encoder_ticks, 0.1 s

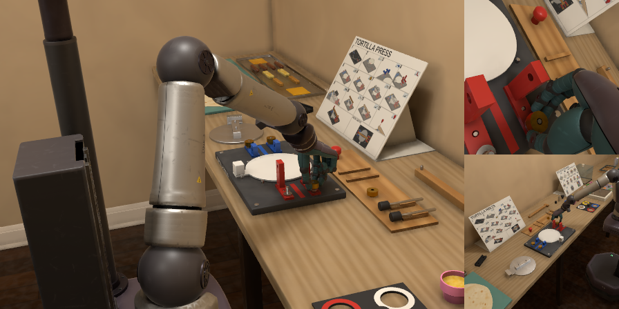R joints -63 29 -24 95 13 21 1, 467 401 47, -1 0 -100, 83 56 -1, 21, tips 15 28 124, 24 64 125, 6 64 126, -10 41 66, -22 39 60. Torso joints 582. Base. Camera -12 -822 682, 20 90 -39, 97 -25 -7
1332,2384,1781,3133,2192,2289,2063,21,15,28,124,24,64,125,6,64,126,-10,41,66,-22,39,60,582,0,0,2048

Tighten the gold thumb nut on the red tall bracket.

1121,2463,1542,3106,2151,2365,2379,3,18,60,112,22,52,120,6,50,119,-10,41,63,-21,39,58,582,0,0,2048
